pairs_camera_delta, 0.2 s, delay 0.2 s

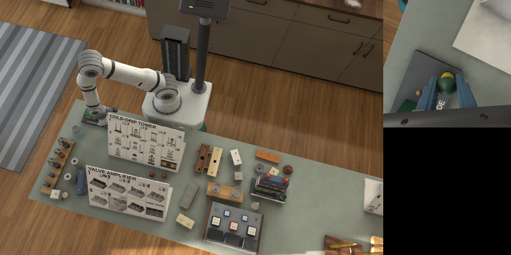R -491 -28 1813, 10 36 93, 27 89 -37, 26. Base. Camera 2474, 3 -40 -92

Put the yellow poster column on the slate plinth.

position x=+0 y=+1 z=+1 rotation rx=-0.4 ry=-0.5 rz=+0.2 grip=+16 | base forward=+0 left=+0 turn_left=+0.0
